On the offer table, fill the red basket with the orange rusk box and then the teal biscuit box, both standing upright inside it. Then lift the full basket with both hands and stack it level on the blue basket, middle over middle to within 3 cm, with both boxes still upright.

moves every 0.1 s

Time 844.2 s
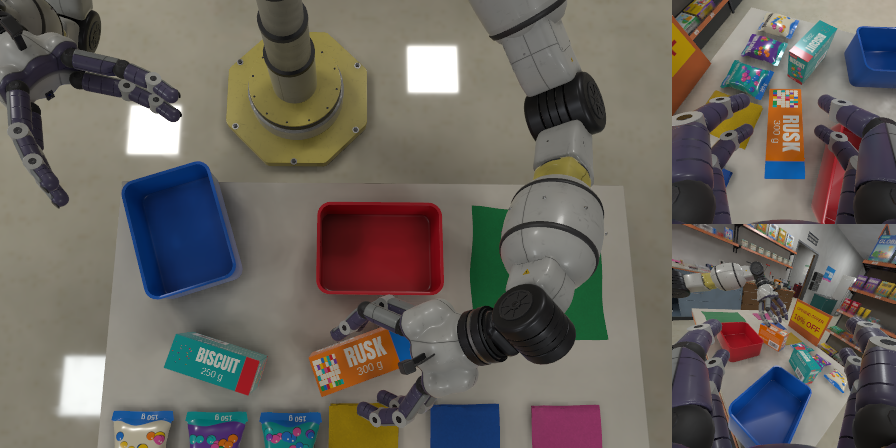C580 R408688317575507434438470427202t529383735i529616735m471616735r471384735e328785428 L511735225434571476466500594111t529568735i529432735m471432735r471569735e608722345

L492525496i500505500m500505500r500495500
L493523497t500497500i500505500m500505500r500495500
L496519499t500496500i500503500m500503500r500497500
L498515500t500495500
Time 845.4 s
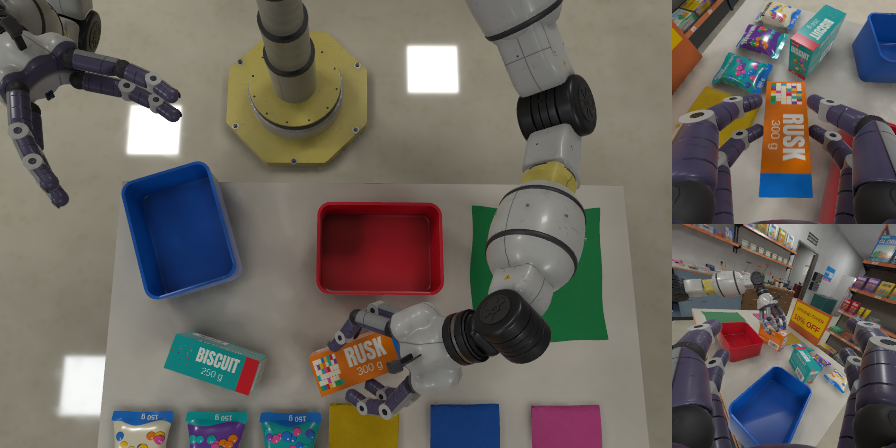C580 R408688317575507434438470427202t529383735i529616735m471616735r471384735e328785428 L508747224433571476466500594071t529549735i529452735m471452735r471558735e607728347

Lt500495499i500507499m500507499r500489499
Lt500489497i500515496m500515496r500479497
Lt500482496i500525494m500525494r500472495
Lt500486497i500520495m500525494r500473495
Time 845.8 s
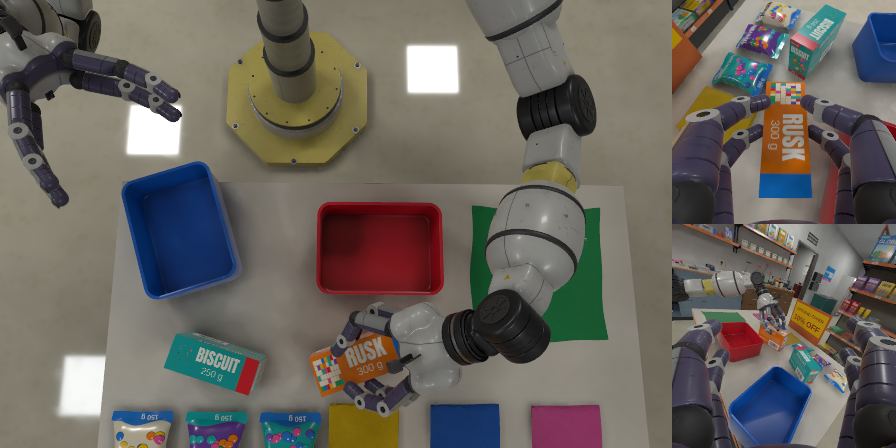C580 R408688317575507434438470427202t529383735i529616735m471616735r471384735e328785428 L508747224433571476466500594040t529535731i529470730m471454734r471552734e607728347

Lt500493498i500511497m500524494r500474494
Lt500510503i500483505m500503500r500490500
Lt500512504m500504501r500489500
Lr500487500
